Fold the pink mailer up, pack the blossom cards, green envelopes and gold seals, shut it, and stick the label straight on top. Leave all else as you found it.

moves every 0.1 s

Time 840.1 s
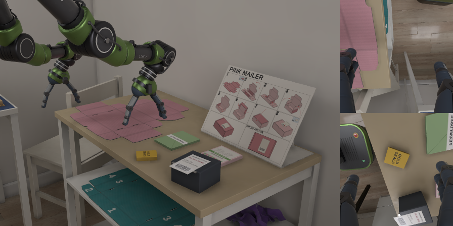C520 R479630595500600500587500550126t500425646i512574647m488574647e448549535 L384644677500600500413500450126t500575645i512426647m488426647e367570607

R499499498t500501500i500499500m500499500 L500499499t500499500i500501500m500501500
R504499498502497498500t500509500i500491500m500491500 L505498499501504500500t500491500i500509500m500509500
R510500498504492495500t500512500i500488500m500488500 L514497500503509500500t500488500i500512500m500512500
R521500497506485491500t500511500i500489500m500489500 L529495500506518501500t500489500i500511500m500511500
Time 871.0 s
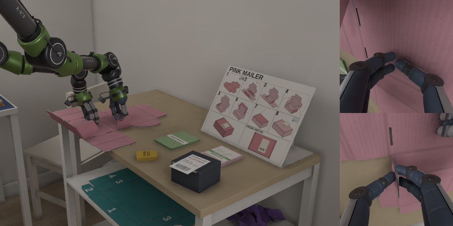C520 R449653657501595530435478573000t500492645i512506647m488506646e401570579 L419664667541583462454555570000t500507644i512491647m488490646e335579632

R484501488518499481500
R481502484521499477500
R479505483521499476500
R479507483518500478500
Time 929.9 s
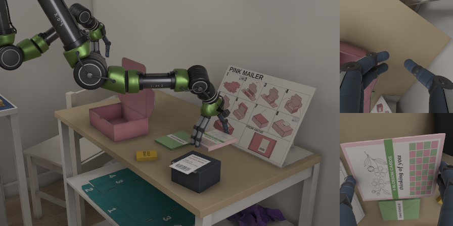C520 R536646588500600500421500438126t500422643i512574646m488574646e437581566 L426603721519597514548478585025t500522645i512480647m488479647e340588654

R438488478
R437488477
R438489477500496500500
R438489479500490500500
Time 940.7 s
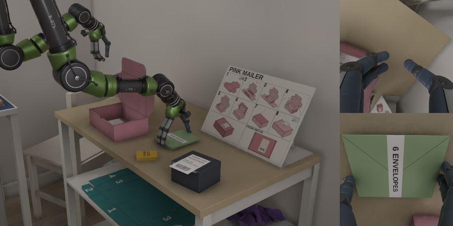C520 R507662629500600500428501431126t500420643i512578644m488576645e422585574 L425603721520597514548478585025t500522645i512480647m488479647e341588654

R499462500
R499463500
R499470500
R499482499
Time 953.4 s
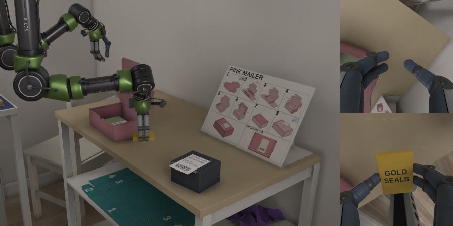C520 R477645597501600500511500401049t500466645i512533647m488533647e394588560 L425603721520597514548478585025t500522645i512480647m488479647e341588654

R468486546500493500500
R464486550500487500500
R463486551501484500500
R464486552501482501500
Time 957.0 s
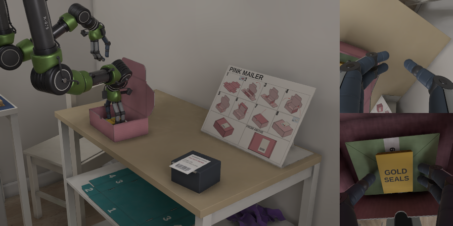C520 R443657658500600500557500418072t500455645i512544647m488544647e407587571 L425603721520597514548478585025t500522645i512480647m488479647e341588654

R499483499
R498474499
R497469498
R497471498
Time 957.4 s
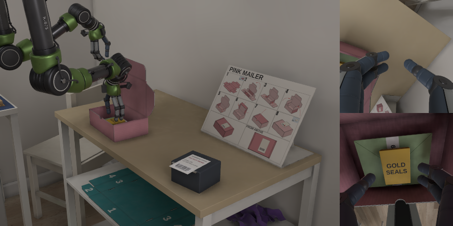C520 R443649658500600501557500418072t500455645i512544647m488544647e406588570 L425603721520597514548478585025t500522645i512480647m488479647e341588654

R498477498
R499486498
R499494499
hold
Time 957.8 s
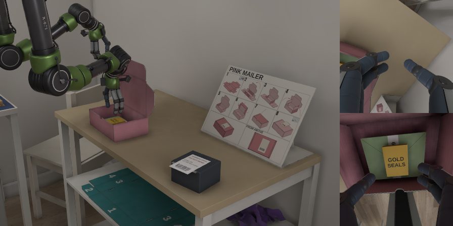C520 R442643657500600500557500418072t500455645i512544647m488544647e406588569 L425603721520597514548478585025t500522645i512480647m488479647e341588654

hold
R500497495501501499500t500509500i500492500m500492500
R501494490501499498500t500512500i500488500m500488500
R501491484501488491500t500512500i500488500m500488500
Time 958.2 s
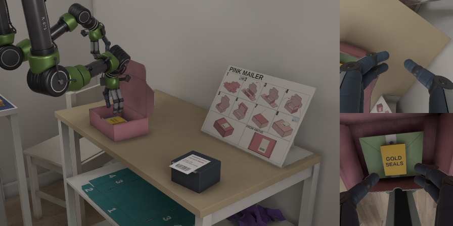C520 R442642655502600501557500418055t500464645i512536647m488536647e405588568 L425603721520597514548478585025t500522645i512480647m488479647e341588654

R501490481501474483500t500512500i500488500m500488500 L500498497
R501490479500459476500t500512500i500488500m500488500 L505491489501502500500
R502490479498449472500t500505500i500495500m500495500 L510483478501505500500
R503491479496445473500t500504499i500496499m500496499 L516475467502508501500
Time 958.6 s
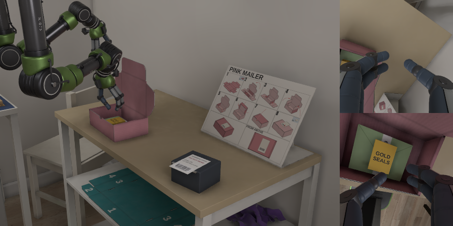C520 R444638648529595509587478457034t500474645i512525647m488525647e401588562 L428599717520597514551477583025t500522645i512480647m488479647e341588654

R504493478495445475500t500503500i500496500m500496500 L520470459503510501500
R505494478495447479500i500497499m500497499 L523468455503511501500
R506494478496450481500t500506499i500495499m500495499 L525468453502511501500
R508495478496453483500t500501500i500499500m500499500 L528474453502511501500
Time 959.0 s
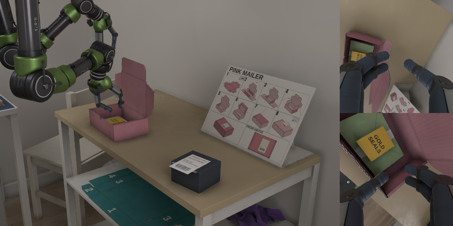C520 R447636641541586529586453518025t500479645i512521646m488521646e397588554 L437588701521597515562475574025t500522645i512479647m488479647e346588655

R509496478496455484500t500504499i500496500m500497500 L531482452502511500500
R510497479496457485500t500500501i500499501m500499501 L533492451502511500500
R510499479496458485500t500502500i500498500m500498500 L535499452502511501500
R511501480496458485500t500498500i500501500m500501500 L536503452503511501500
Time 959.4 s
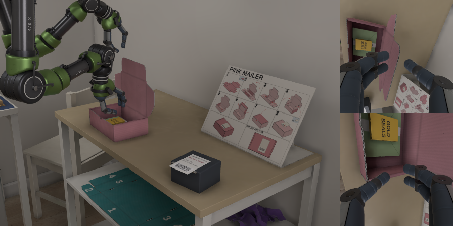C520 R451635634537580547554440559022t500480645i512520646m488520646e392587548 L449586684521596516572474564025t500522645i512480647m488479647e354587655

R511502480495458485500t500499500m500500501 L536505454503511500500
R510505481493457484500m500500501 L531505460502509500500
R509509482491456484500 L524505468501507500500
R507513485489453483500m500500499 L514508481
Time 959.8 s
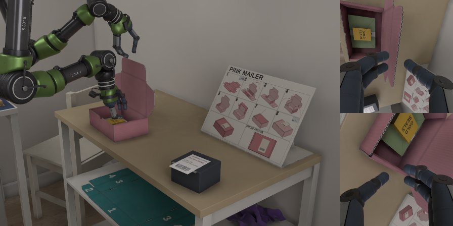C520 R455637628523579557504441580024t500479645i512521646m488520647e387585544 L461588670522596516578472556025t500522645i512480647m488479647e361585652

R505516489486451484500i500499500 L505513492
R502515493486455486500 L500520499
R501514498488463488500 L498523501
R500518505492478493500 L498522501
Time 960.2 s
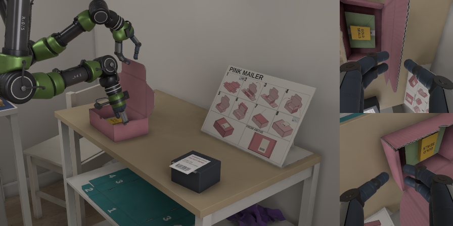C520 R456643625507585553452457576024t500479645i512520646m488520646e386585545 L461595669523596516579472555025t500522645i512480647m488479647e359586652

R500524512496490496500 L499518500
R501528516 L499511500
R502527516 L499505500500501500500
R501518511
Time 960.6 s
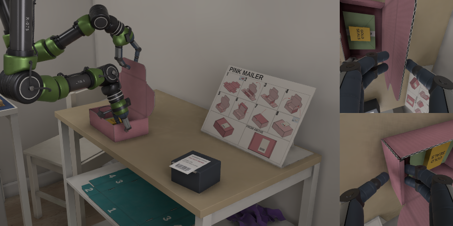C520 R456653631506586551447460575024t500479645i512520646m488520646e390586548 L461599669523596516579472555025t500522645i512479647m488479647e357586652

hold
R499501501
hold
hold
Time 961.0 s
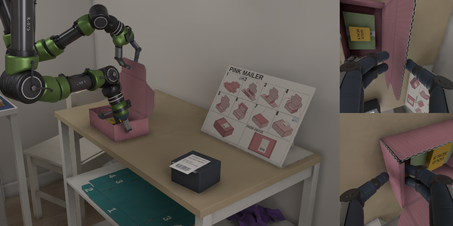C520 R457654631507586551448459575024t500479645i512520646m488520646e391587549 L461599669523596516579472555025t500522645i512479647m488479647e356586652

Rt500503500i500496500m500497500 Lt500497500i500504500m500505500
Rt500504500m500496500 Lt500496500i500505500m500506500
Ri500496500 Lt500496500i500505500
Rt500504500i500496500m500496500 Lt500496500i500505500m500506500
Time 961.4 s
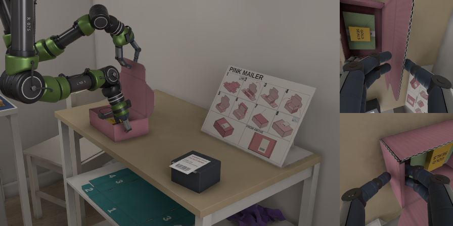C520 R457654631507586551448459575017t500482645i512516646m488517646e391587549 L461599669523596516579472555017t500518645i512484647m488484647e356586652

Rt500504500i500496500m500496500 Lt500496500i500505500m500506500
Rt500504500i500496500m500496500 Lt500496500i500505500m500506500
Rt500504500i500495500m500496500 Lt500496500i500505500m500506500
Rt500499500m500501500 Lt500495500i500505500m500506500
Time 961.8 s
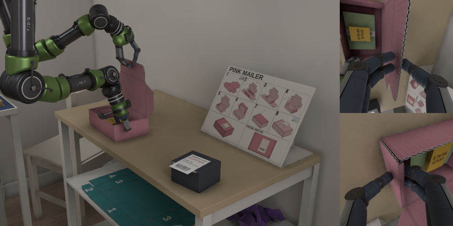C520 R457654631507586551448459575009t500486645i512511647m488514647e391587549 L461599669523596516579472555006t500514645i512490647m488491647e356586652

Ri500495500m500501500 Lt500495500i500506500m500506500
Rt500503499i500498499m500497499 Lt500495500i500506499
Rt500511496i500493497m500491497 Lt500497499i500503499m500504498
R499500500t500518493i500488494m500486495 Lt500490495i500507496m500509495
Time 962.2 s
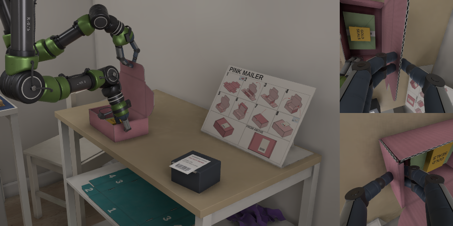C520 R457654631507586551448459575007t500487645i512510646m488513646e391587549 L461598669523596516579472555001t500511646i512493647m488494647e356586652

Rt500518491i500486493m500485494 Lt500483491i500512494m500514492
Rt500517492 Lt500482490i500512493m500515492
L498499499501500499500i500513494m500516493
Ri500486494 L495500497504500494500
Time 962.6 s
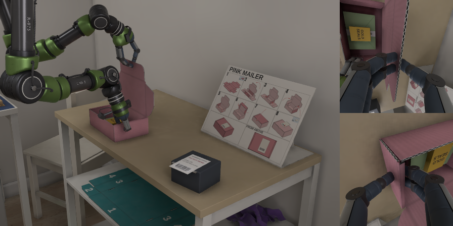C520 R457654631507586551448460575005t500489644i512509646m488513646e391587549 L461599669523596516579472554000t500510644i512494646m488494647e356586652

Rm500485494 L491502494508499488500
L486504492512499482500m500516492
L484505490514500478500
L483507490516500476500
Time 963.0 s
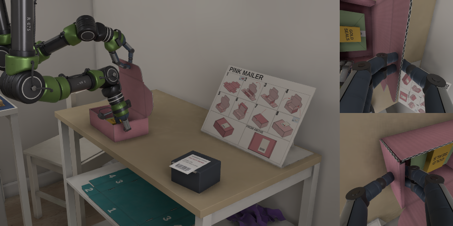C520 R456654631507586551448460575005t500489644i512510646m488513646e391587549 L458600667543585530570448549000t500511645i512495646m488495646e342588652

L484509491517500476500
L488511493517500476500i500510495m500514493
L493514496517500476500
L496517498517500476500
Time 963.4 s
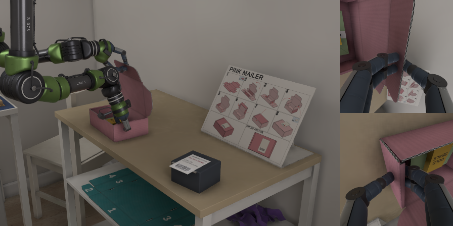C520 R456654631507586551448460575005t500489644i512510646m488513646e391587549 L454602664565561546550421535000t500513645i512497645m488496645e327587655

L498521500517500476500i500508497m500512495
L500525501516500476500
L502528502516500476500
L505530504515501477500
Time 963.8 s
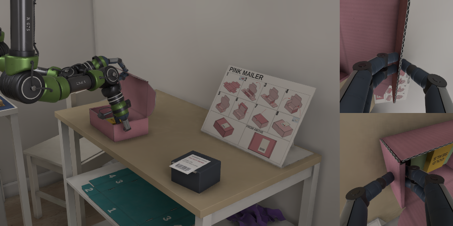C520 R456654631507586551448460575005t500489644i512510646m488513646e391587549 L455609665578529555524404517000t500511644i512496646m488496646e326587656

L507530505514501479500
L507528505512501483500
L506522505509500487500t500482492i500510495m500514494
L501509501503500495500
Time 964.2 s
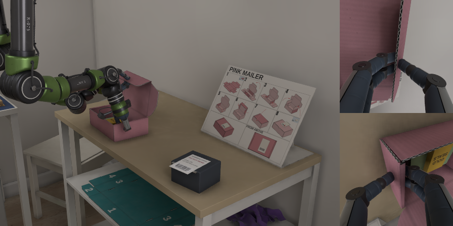C520 R456654631507586551448460575005t500489644i512510646m488513646e391587549 L457617666582505557504400503000t500509644i512495646m488495647e337588652

L495496498498500503500
L490484494493499510500t500484492i500512494m500515492
L487477492490499514500
L488476493489500516500
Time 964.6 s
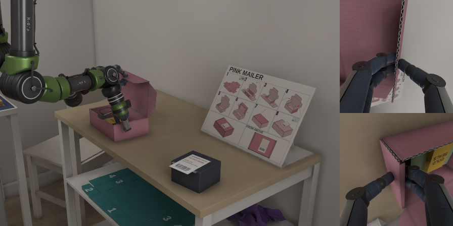C520 R456654631507586551448460575005t500489644i512510646m488513646e391587549 L454612664580520556516402512000t500509644i512495646m488495647e331588654

L491479495490501515500
L495486497493501510500
hold
L499498499499500501500
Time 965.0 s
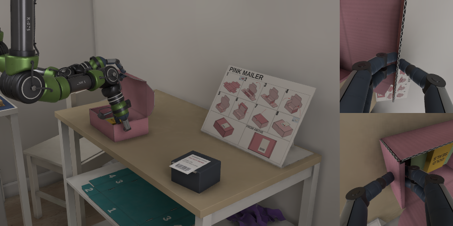C520 R456654632507586551448460575005t500489644i512510646m488513646e391587549 L452608663577534553528406519000t500509644i512495646m488495647e324587657

L499499499
hold
Rt500511495i500489495m500488495 Lt500488495i500509496m500512494
Rt500504499i500496499m500496499 Lt500496498i500503498m500504498
Rt500499500i500501500m500501500 Lt500501500i500499500m500499500
